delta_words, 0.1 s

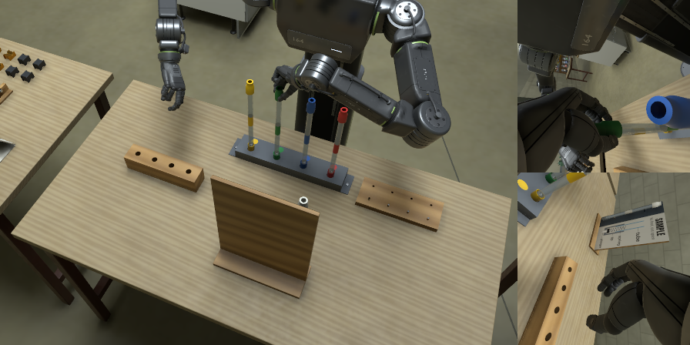R -266 1052 990, -44 84 -32, 60 1 -80, 35, tips 12 15 105, 19 63 105, 5 63 105, -9 34 55, -18 33 50. L 57 963 938, -47 88 -6, 14 1 -99, 17, tips 13 -24 105, 20 -55 106, 5 -54 105, -9 -36 47, -19 -35 43. Base. Camera 1287, 0 82 57, 100 0 0

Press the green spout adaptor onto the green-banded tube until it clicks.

R right 0 close 1t500500500i500500500m500500500l500500500 L right 1 down 4 tipright 2 close 15t501491498i499505499m500504498r500501500l500500500 B500500500
